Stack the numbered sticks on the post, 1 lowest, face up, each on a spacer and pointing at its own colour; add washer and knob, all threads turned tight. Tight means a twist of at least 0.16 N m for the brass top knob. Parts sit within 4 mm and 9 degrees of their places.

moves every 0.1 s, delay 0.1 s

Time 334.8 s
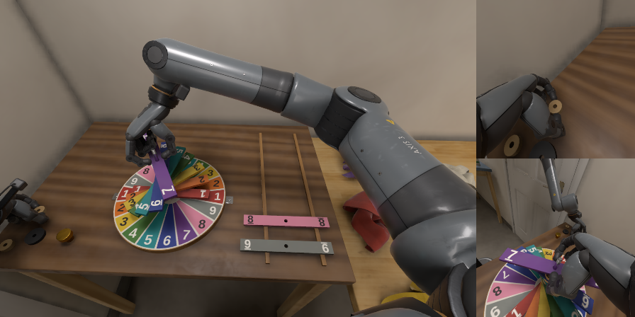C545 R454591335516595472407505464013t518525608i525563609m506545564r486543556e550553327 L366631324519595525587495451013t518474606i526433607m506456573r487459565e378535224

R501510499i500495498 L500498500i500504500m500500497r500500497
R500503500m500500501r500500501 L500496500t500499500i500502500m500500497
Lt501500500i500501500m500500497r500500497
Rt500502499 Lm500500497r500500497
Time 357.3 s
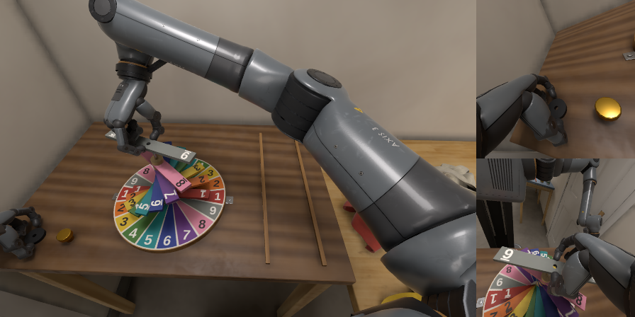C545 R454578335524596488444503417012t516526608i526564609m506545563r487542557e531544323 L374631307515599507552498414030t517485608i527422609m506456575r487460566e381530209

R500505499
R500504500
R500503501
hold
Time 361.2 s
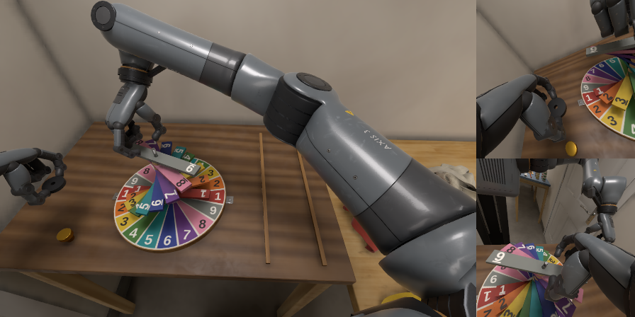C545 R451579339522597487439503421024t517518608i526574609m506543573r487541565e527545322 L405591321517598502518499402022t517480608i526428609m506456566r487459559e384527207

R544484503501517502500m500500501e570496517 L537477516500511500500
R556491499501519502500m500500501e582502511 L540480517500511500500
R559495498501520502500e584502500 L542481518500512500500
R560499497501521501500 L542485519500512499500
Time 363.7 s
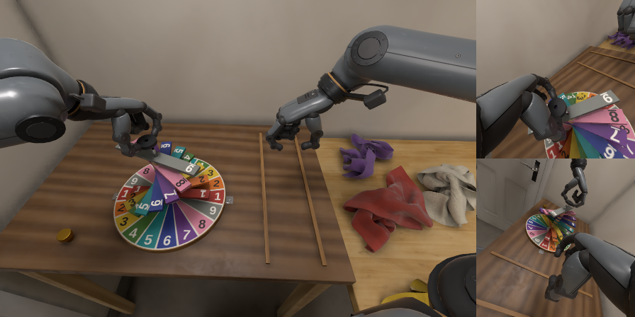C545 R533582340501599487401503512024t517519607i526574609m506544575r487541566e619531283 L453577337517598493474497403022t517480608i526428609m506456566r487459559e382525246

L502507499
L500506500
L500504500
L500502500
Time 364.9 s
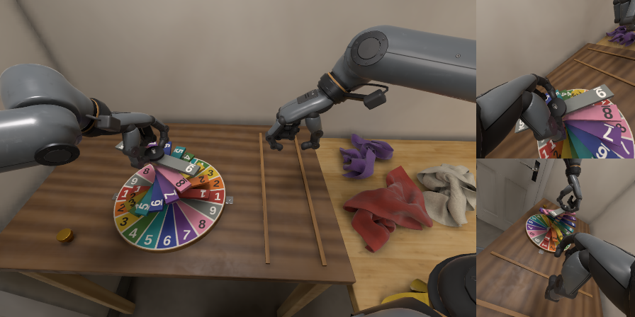C545 R533582340501599487401503512024t517519607i526574609m506544575r487541566e620531283 L455585336517598492474497403021t517480608i526428609m506456566r487459559e382526247

Lt500497500r500499499
Lm500500499
Lt500498500i500504499
Lt500499500i500501500m500499500r500501500
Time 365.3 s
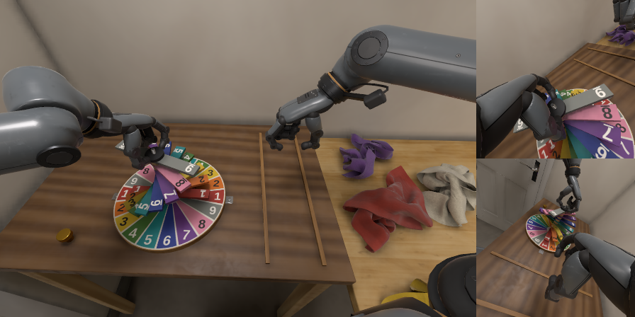C545 R533582340501599487401503512024t517519607i526574609m506544575r487541566e619531283 L455585336517598492474497403020t517479608i526429609m506456566r487458558e382526247

L499501500500501500500t500501499i500499500m500500501r500501501
Lt500502500i500498500
Lt500503500i500498500
L500500500t500503500i500498500
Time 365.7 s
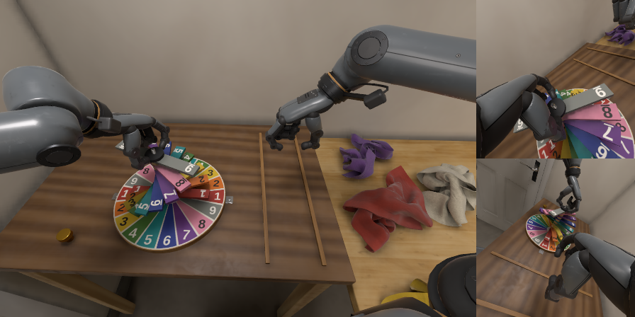C545 R533582340501599487401503512024t517519607i526574609m506544575r487541566e619531283 L455585336517598492473497404023t517481607i526427609m506456566r487459559e382527247

Lt500504501i500495500m500500501r500500501
Li500496500m500501505r500501504
L499498500m500500506r500501505
L492491504m500500506r500501505
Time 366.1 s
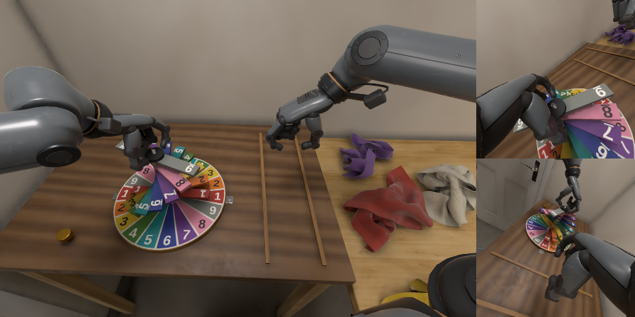C545 R533582340501599487401503512024t517519607i526574609m506544575r487541566e619531283 L455585336517598492474497404028t517484608i527423609m506456568r487459560e382527247

L482485507m500500504r500500504
L466483505500502501500
L452486499500506502500
L448493485501512503500r500500501
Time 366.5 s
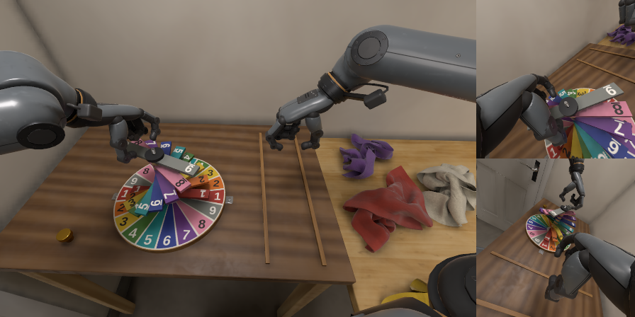C545 R533582340501599487401503512024t517519607i526574609m506544575r487541566e619531283 L447580338516598492472497404029t517485608i527422609m506457574r487460566e381525243

L449500472502517503500
L451507465503519504500
L453512465503519504500m500500501
L455519466502519504500
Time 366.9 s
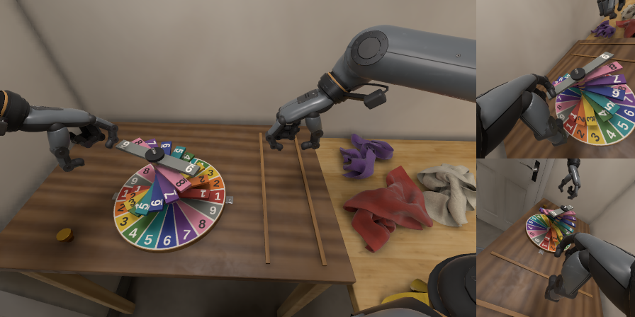C545 R533582340501599487401503512024t517519607i526574609m506544575r487541566e620531283 L422580326509599493448499414029t517485608i527422609m506457574r487460567e380526222

L457525468502519504500
L460533471503519503500
L463540473503519503500
L468544476503518503500
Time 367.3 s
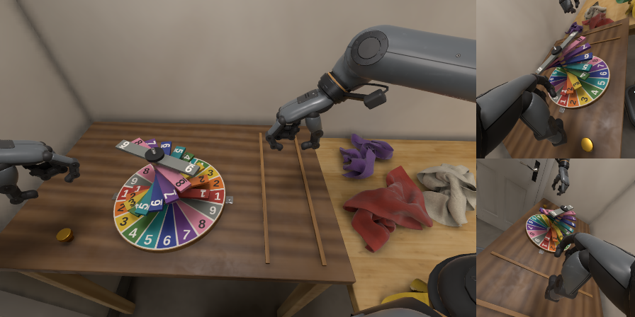C545 R533582340501599487401503512024t517519607i526574609m506544575r487541566e619531283 L406590314503600496429499430029t517485608i527422609m506457575r487460567e382526214

L473544479502515503500
L483537487502510502500
L492527494501505501500
L498515498
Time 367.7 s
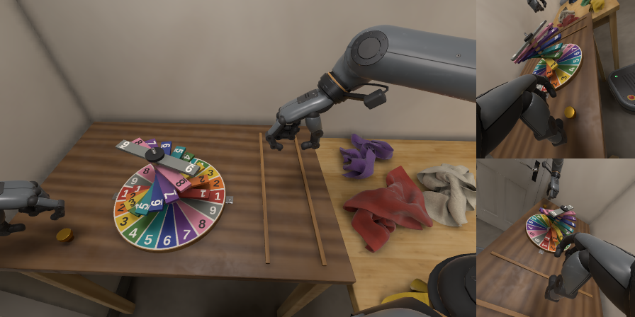C545 R533582340501599487401503512024t517519607i526574609m506544575r487541566e620531283 L395608306500600500416500446029t517485608i527422609m506457575r487460567e381528214

L500505499
hold
hold
hold
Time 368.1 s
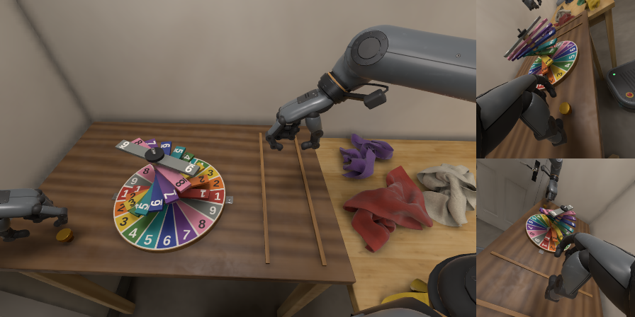C545 R533582340501599487401503512024t517519607i526574609m506544575r487541566e619531283 L394612305500600500415499448029t517485608i527422609m506457575r487460567e381528215

Lt500502503i500497505
Lt500508511i501488513
Lt500518514i502479515
Lt500524510i502478509
hold
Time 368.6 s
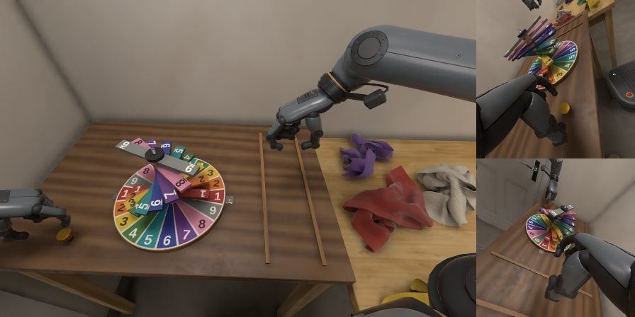C545 R533582340501599487401503512024t517519607i526574609m506544575r487541566e619531283 L394612305499600500415499448050t516497621i528404624m506457575r487460567e381528215

Lt501510500i501494499
Lt500504499
hold
Lt500501500
Lt500495502i500503501
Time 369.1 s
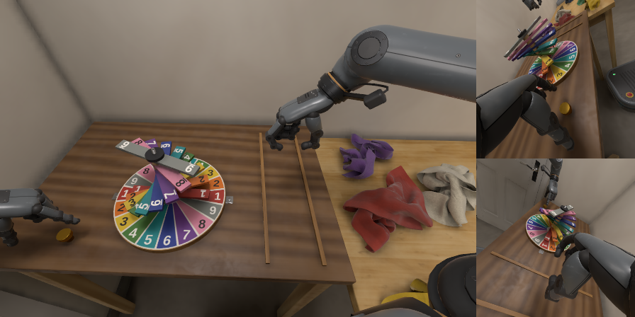C545 R533582340501599487401503512024t517519607i526574609m506544575r487541566e619531283 L394612305499600500415499447071t517513622i529394624m506457575r487460567e381528215

L500501501t500489502i499508502
L501502501500501500500t500488501i499511501
L502502501t500489500i499512500
L502502501t500493500i499510499
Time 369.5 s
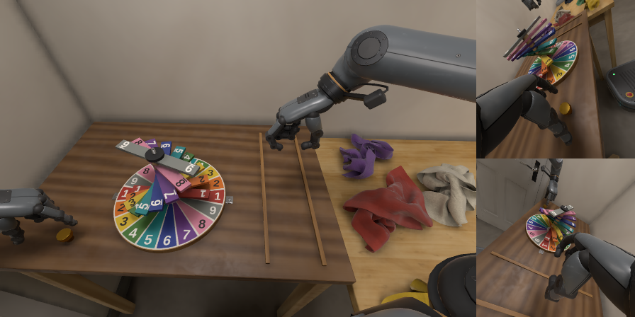C545 R533582340501599487401503512024t517519607i526574609m506544575r487541566e619531283 L394613305499600500414499448056t517503624i528404625m506457575r487460567e381528216

L502502501i499511500
L502502501t500497498i499513500
L502502501t500492499i499507500
L501503501t500489500i500505500
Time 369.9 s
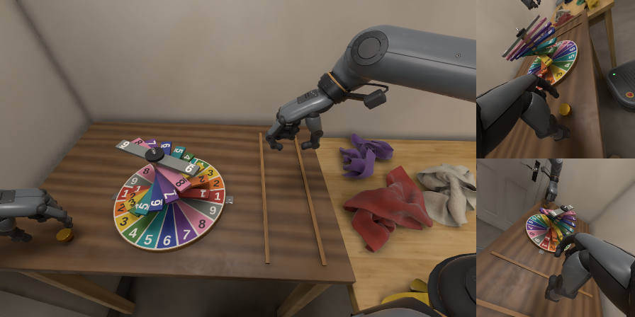C545 R533582340501599487401503512024t517519607i526574609m506544575r487541566e619531283 L395614306499600500414499448039t517494623i527420625m506457575r487460567e380529217

L501503501t500498500i500502500
L502502501t500496500i499508499m500500498r500500499
L502502501i500502500m500499500r500501500
L502502501r500500501
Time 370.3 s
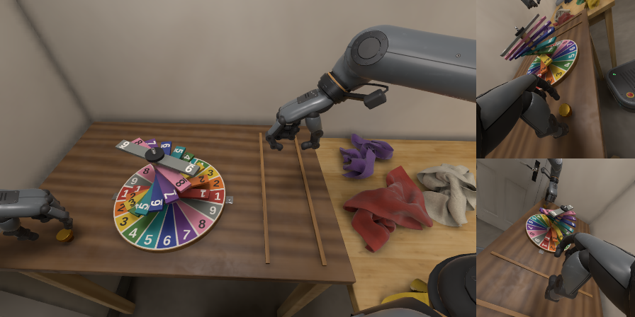C545 R533582340501599487401503512024t517519607i526574609m506544575r487541566e619531283 L396615306500600500414499448032t517489624i526425624m506457574r487460566e380529217

L501502501t500501500m500500501r500500501
L501502501t500496500i500504500m500500499r500499499
L501502501t500498500i500499500m500501500r500500499
L502503501t500496500i500502500
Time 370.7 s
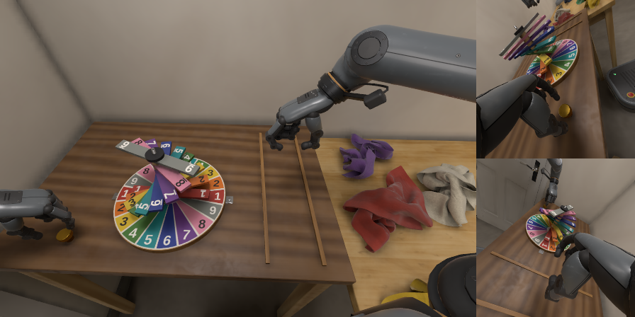C545 R533582340501599487401503512024t517519607i526574609m506544575r487541566e619531283 L397616307499600500414499448028t517485623i526425625m506456574r487459566e380529218

L502505501t500499500i500498500m500500501
L501507501r500500501
L500513500
L500517500i500499500
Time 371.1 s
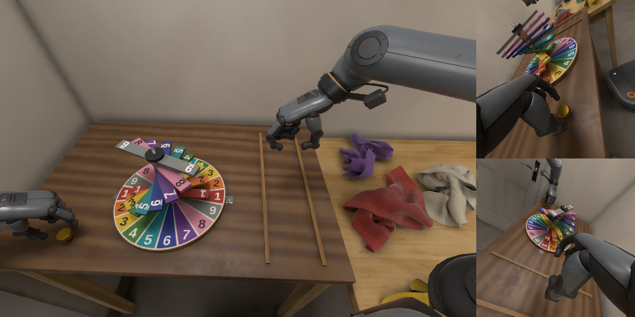C545 R533582340501599487401503512024t517519607i526574609m506544575r487541566e619531283 L397620307499600500414499448028t517484623i526424625m506456575r487460567e379530220

L500512500
hold
hold
hold
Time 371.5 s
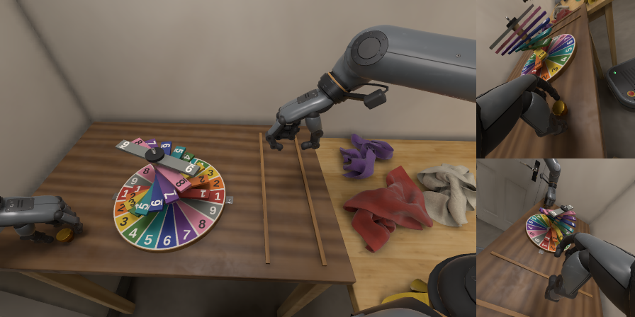C545 R533582340501599487401503512024t517519607i526574609m506544575r487541566e619531283 L397623307500600500414499448028t517484623i526423625m506456575r487460567e379531221

L501499499t500495500i500505500
L501499499500501499500t500489500i499511500
L500500500t500488500i499511500
Lt500497500i500503500m500500499r500500499
